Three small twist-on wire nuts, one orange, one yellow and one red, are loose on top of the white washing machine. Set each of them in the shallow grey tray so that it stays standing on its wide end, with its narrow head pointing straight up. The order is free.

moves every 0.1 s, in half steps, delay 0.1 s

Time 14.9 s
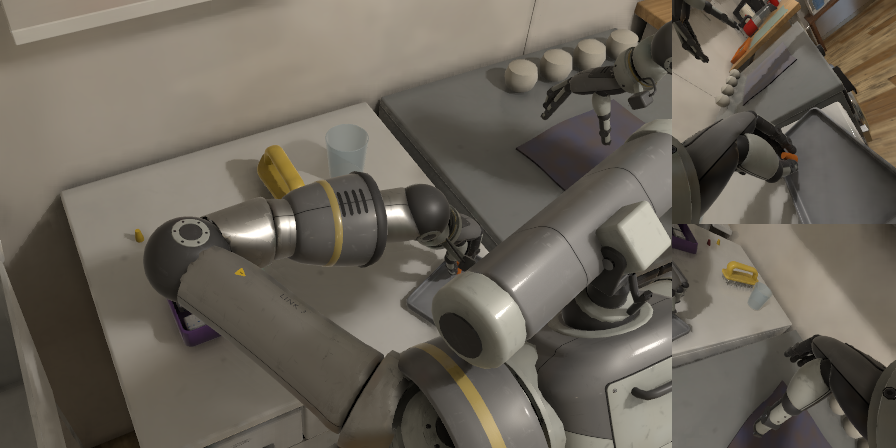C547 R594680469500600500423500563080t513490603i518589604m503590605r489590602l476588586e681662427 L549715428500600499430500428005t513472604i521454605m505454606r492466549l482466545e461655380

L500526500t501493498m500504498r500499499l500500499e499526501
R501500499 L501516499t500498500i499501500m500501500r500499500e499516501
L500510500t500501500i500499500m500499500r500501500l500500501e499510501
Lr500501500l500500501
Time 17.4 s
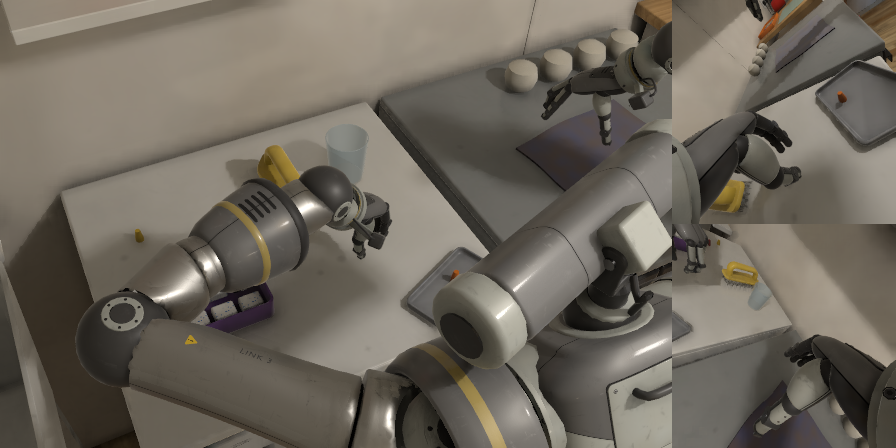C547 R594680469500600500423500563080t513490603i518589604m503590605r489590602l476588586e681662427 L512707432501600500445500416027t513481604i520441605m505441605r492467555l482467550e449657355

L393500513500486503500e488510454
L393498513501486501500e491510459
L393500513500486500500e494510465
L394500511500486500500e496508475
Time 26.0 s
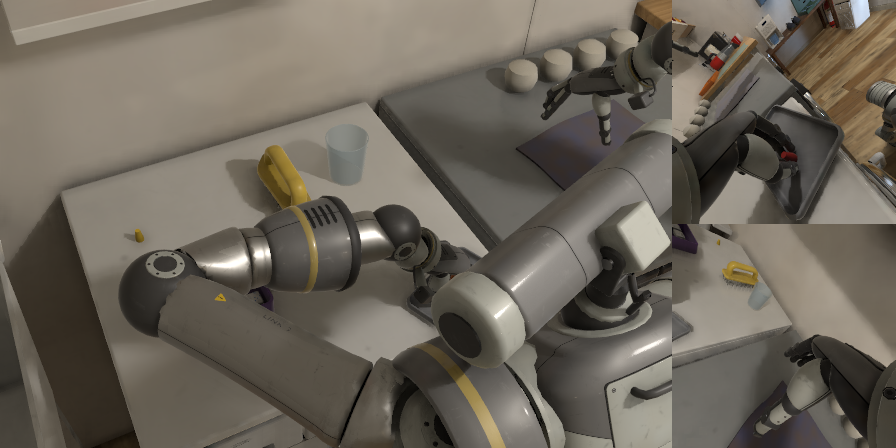C547 R594680469500600500423500563080t513490603i518589604m503590605r489590602l476588586e681662427 L544720417500600500410500457011t512474605i520450606m505450605r492464549l482466544e455660372

Lt500505500r500500503l500501504
Lr500502505
Ll500500503
hold
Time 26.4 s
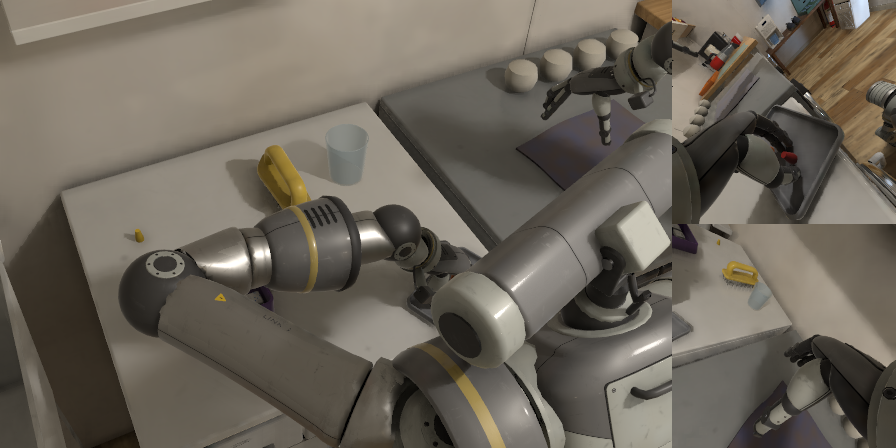C547 R594680469500600500423500563080t513490603i518589604m503590605r489590602l476588586e681662427 L544720417500600500410500457026t512480605i520441606m506441605r492466553l482467548e455660372

L500492500r500500501
L500482500r500500501l500500501
L501466499
L496456502500498500500e497482489
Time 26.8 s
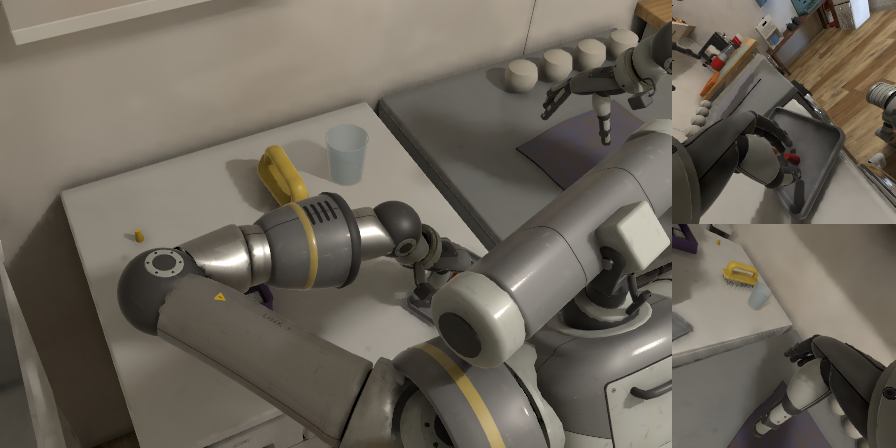C547 R594680469500600500423500563080t513490603i518589604m503590605r489590602l476588586e681662427 L544718417500600500410500457027t512481605i520441606m506441605r492466555l482467549e455659372

L471452508500488500500e486484468
L440456515500478500500
L414470522500478500500
L402484526500480500500
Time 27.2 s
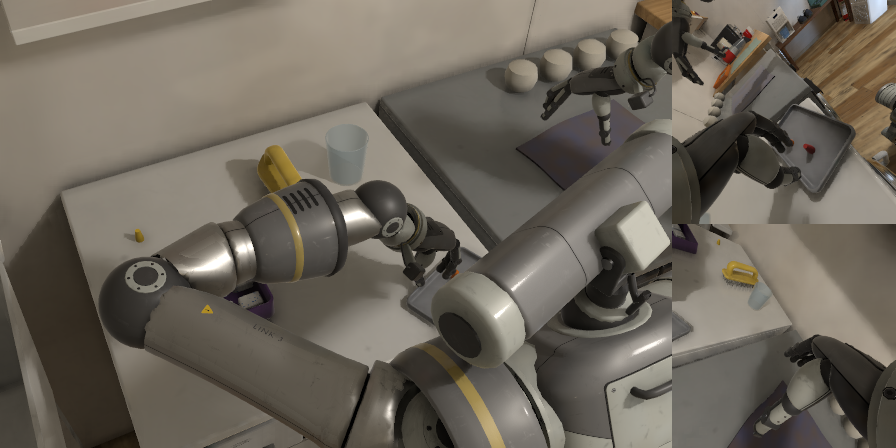C547 R594680469500600500423500563080t513490603i518589604m503590605r489590602l476588586e681662427 L535708420500600500415500447027t512481605i520441606m506441605r492466555l482467550e453655365

L396496527500482500500
L395500528500480500500e482518443
L395500528500480500500e487518450
L396500527499480501500e490514458
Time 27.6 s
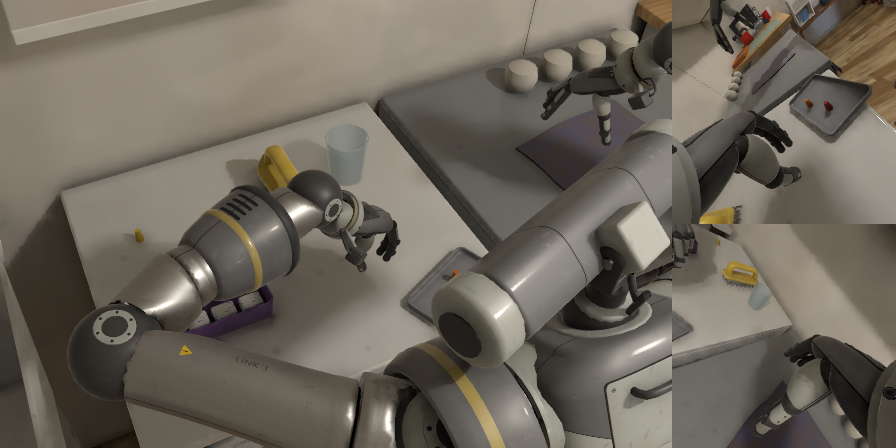C547 R594680469500600500423500563080t513490603i518589604m503590605r489590602l476588586e681662427 L513707426500600500423501436027t512481605i520441606m506441605r492466555l482467550e448657351

L396500527499478501500
L395502528500478500500
L395500528501480501500
L396500527500480500500
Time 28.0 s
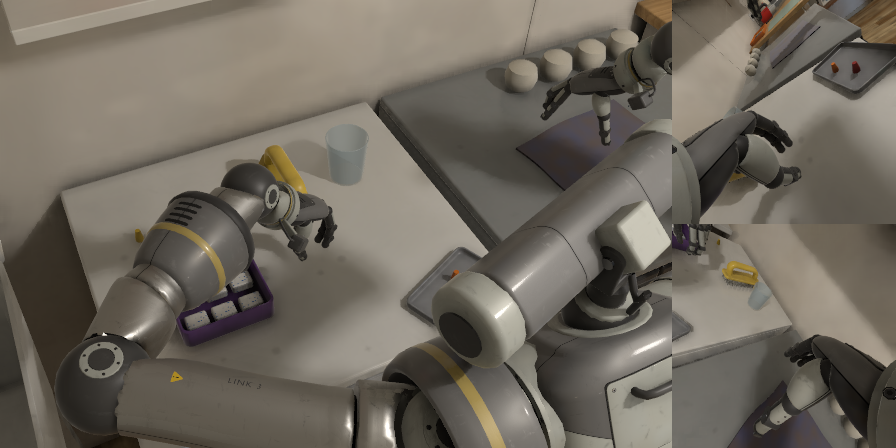C547 R594680469500600500423500563080t513490603i518589604m503590605r489590602l476588586e681662427 L491707431501600500434500425027t512481605i520441606m506441605r492466555l482467550e446659343

L398500528500478500500
L395502528500478500500
L395500528500480503500e500510506
L396500527500480503500
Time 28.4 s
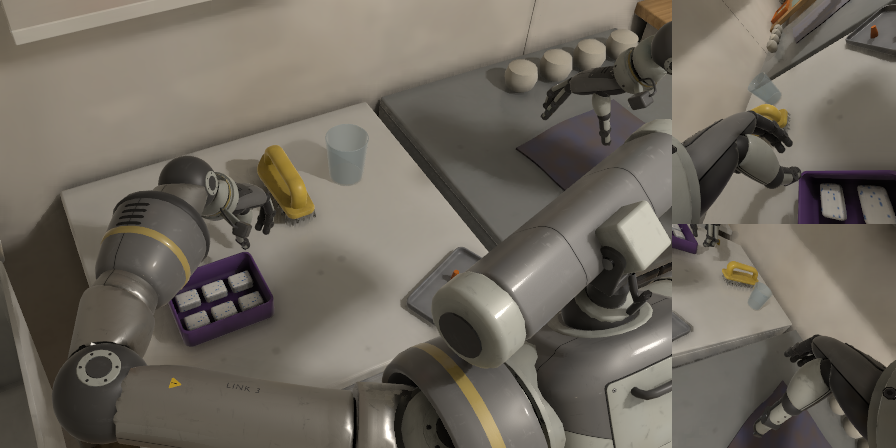C547 R594680469500600500423500563080t513490603i518589604m503590605r489590602l476588586e681662427 L468707437501600500447500415027t512481605i520441606m506441605r492466555l482467550e446660341

L398500528500478500500
L396500529500478500500
L395500528500480500500
L396500527501482501500
